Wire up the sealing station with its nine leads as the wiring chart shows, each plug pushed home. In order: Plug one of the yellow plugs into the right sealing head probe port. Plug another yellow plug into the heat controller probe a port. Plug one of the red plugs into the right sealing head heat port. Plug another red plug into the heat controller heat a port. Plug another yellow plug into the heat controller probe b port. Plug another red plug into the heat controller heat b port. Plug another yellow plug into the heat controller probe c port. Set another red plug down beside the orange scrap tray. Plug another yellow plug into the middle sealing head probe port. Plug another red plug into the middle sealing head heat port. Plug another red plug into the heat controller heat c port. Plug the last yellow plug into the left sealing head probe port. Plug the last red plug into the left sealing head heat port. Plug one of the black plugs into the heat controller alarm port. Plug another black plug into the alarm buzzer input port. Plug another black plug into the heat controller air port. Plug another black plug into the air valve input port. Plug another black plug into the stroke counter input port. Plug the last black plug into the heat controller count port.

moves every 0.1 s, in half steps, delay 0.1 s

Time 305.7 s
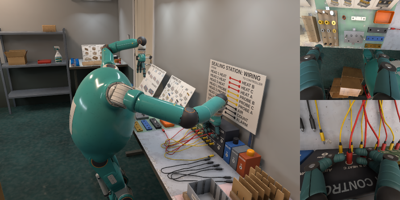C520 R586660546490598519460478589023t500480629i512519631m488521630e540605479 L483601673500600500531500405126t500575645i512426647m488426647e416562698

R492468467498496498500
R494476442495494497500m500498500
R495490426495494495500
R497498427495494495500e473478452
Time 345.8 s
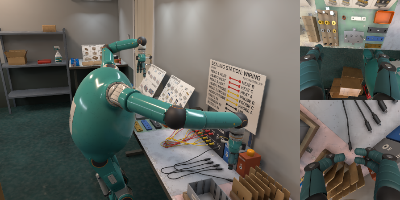C520 R595666475500600501542499591019t500481629i512518631m488517631e524592452 L483601673500600500531500405126t500575645i512426647m488426647e416562698

R500514500
hold
hold
hold
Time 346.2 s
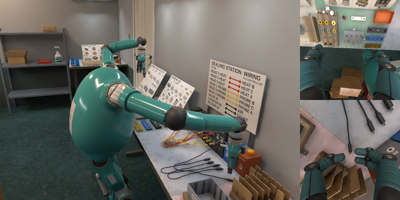C520 R595669475500600501542499591019t500481629i512518631m488517631e524594453 L483600673500600500531500405126t500575645i512426647m488426647e416562698

R502510498
R504520497500498500500
R504538497500494500500
R502550498500494498500
R500558500500494498500
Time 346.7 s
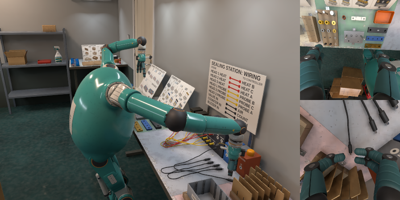C520 R595673475500600501540499591019t500481629i512518631m488517631e525596453 L483600673500600500531500405126t500575645i512426647m488426647e416562698

R502556498
R502544500500498500500
R500528500
hold
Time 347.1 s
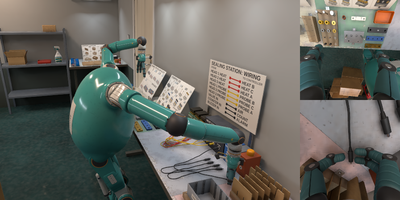C520 R596685475501600501538499593019t500481629i512518631m488517631e526602455 L483601673500600500531500405126t500575645i512426647m488426647e416562698

R500506498t500501501
hold
Ri500500501m500501501
Rt500504501i500496501m500496501
Rt500505501
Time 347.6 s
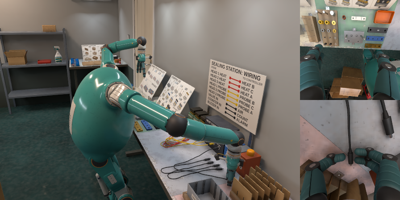C520 R596686475501600501538499593019t500482629i512518630m488517630e526602456 L483601673500600500531500405126t500575645i512426647m488426647e416562698

Ri500495500m500495500
Rt500503500i500495500m500495500
Rt500503500i500495500m500495500
R498506500t500498500i500495500m500500501
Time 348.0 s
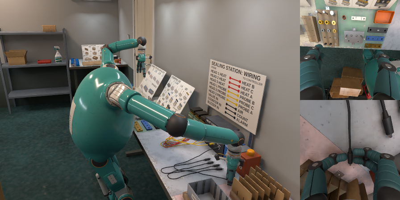C520 R596686475501600501538499593010t500486629i512513630m488513630e526602456 L483601673500600500531500405126t500575645i512426647m488426647e416562698

Rt500502499i500498499m500498499
Rt500509494i500494496m500493496
Rt500515490i500490493m500488493
Rt500515490i500488493m500488493
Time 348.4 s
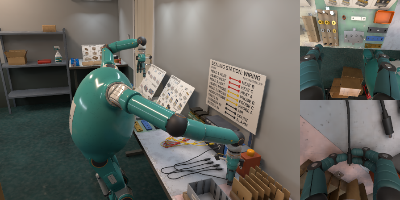C520 R596686475501600501538499593007t500487628i512511629m488511630e526602456 L483601673500600500531500405126t500575645i512426647m488426647e416562698

R500502498t500515491i500487494m500487493
R500492498
R500480498
R500462500
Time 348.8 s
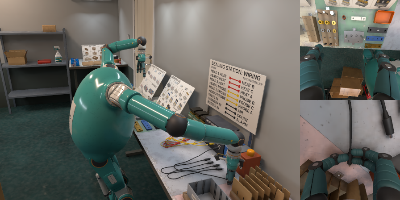C520 R595686475501600501538499593004t500489628i512510629m488510629e526602455 L483601673500600500531500405126t500575645i512426647m488426647e416562698

R498448502t500511494i500490495m500489495
R498432502
R500418500
R500416500
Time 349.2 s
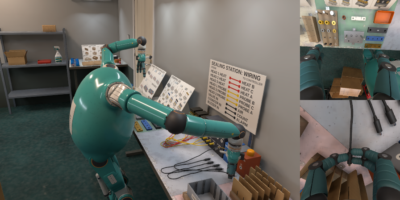C520 R595675475501600501538499593004t500489628i512510630m488510630e524597453 L483600673500600500531500405126t500575645i512426647m488426647e416562698

R496426501
R487444498e486462488
R481464495500496500500e483470485
R481482495500484500500
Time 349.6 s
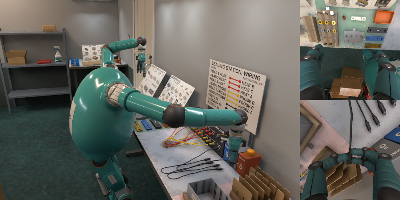C520 R595659474501600500538499593004t500488628i512510630m488510630e522589451 L483600673500600500531500405126t500575645i512426647m488426647e416562698

R479494498500472500500
R482498499500466500500
R482500503500464500500
R486500511500464498500
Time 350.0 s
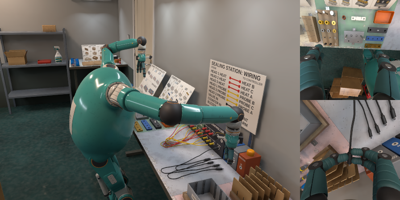C520 R590656474502600500521499598004t500488628i512510630m488510630e519586448 L483600673500600500531500405126t500575645i512426647m488426647e416562698

R491502516500464498500
R497502517500466498500
R503500518500466500500
R509500517500464500500
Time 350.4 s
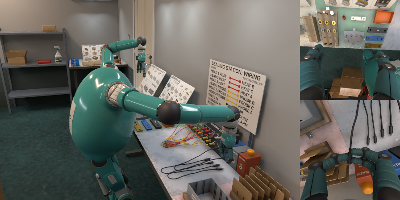C520 R588656476503600501494499600004t500488628i512510630m488510630e517585447 L483600673500600500531500405126t500575645i512426647m488426647e416562698

R515500514500466498500
R521500513500474498500
R524502510500484500500
R532518510500492500500
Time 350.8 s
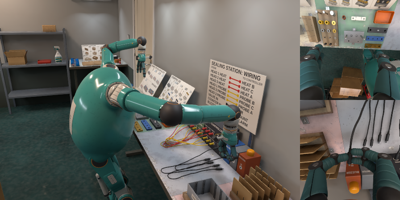C520 R591656480504600501471500596004t500488628i512510630m488510630e520587449 L483600673500600500531500405126t500575645i512426647m488426647e416562698

R536534510
R526558508
R515574503e515530518
R508572501
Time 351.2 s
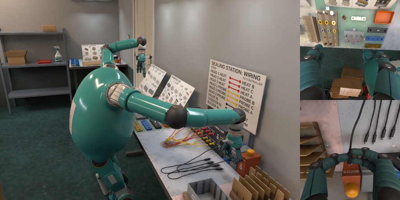C520 R598663482504600502468500595004t500488628i512510630m488510630e525593454 L483600673500600500531500405126t500575645i512426647m488426647e416562698

R513554504500500498500t500512493i500489494
R515532505i500490494
R517510505t500511493
hold
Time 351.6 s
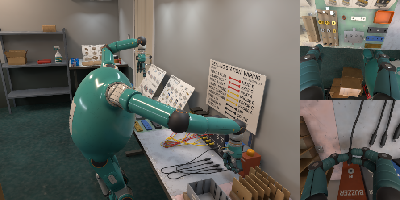C520 R600676483504600502468500595004t500489628i512510630m488510630e528599457 L483600673500600500531500405126t500575645i512426647m488426647e416562698

R502500502
hold
hold
hold
R502500502500496500500
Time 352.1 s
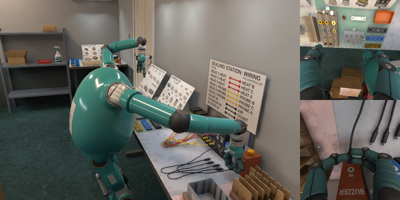C520 R601676483504600501468500595004t500489628i512510630m488510630e529599459 L483600673500600500531500405126t500575645i512426647m488426647e416562698

R507500503500490502500
R509500504500488502500
R509500503500488502500
R511502502500488500500
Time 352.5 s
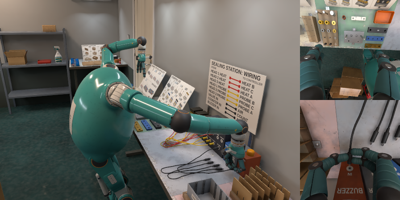C520 R603676484503600502461500592004t500489628i512510630m488510630e530600460 L483600673500600500531500405126t500575645i512426647m488426647e416562698

R511500504500494500500
R511500504
R511500504
R511500504
